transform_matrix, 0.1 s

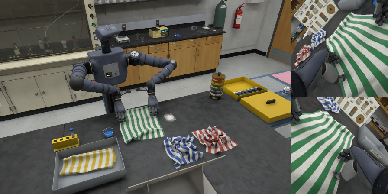R 414 -27 15, 0 0 -100, 100 -8 0, 47, tips 15 16 124, 21 78 125, 4 78 125, -12 79 122, -28 80 109. L 450 196 15, 1 0 -100, -95 30 -1, 46, tips 15 -16 124, 21 -78 126, 4 -77 125, -12 -78 122, -28 -80 109. Base. Camera 1548 -286 899, -79 32 -52, 40 91 -5
right matrix: 0.076 0.997 0.002 0.414 0.997 -0.076 0.004 -0.027 0.004 0.002 -1.000 0.015; gripper: 0.047; thumb: 0.015 0.016 0.124; index: 0.021 0.078 0.125; middle: 0.004 0.078 0.125; ring: -0.012 0.079 0.122; little: -0.028 0.080 0.109
left matrix: -0.299 -0.954 0.006 0.450 -0.954 0.299 -0.001 0.196 -0.001 -0.006 -1.000 0.015; gripper: 0.046; thumb: 0.015 -0.016 0.124; index: 0.021 -0.078 0.126; middle: 0.004 -0.077 0.125; ring: -0.012 -0.078 0.122; little: -0.028 -0.080 0.109
base: 0.000 0.000 0.000

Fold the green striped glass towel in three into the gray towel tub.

right matrix: 0.076 0.997 -0.001 0.414 0.997 -0.076 0.004 -0.027 0.003 -0.001 -1.000 0.013; gripper: 0.039; thumb: 0.015 0.020 0.124; index: 0.021 0.073 0.125; middle: 0.004 0.074 0.125; ring: -0.012 0.074 0.122; little: -0.028 0.074 0.109
left matrix: -0.299 -0.954 0.001 0.449 -0.954 0.299 0.001 0.197 -0.001 0.000 -1.000 0.012; gripper: 0.038; thumb: 0.015 -0.021 0.124; index: 0.021 -0.072 0.126; middle: 0.004 -0.073 0.125; ring: -0.012 -0.073 0.122; little: -0.028 -0.076 0.109
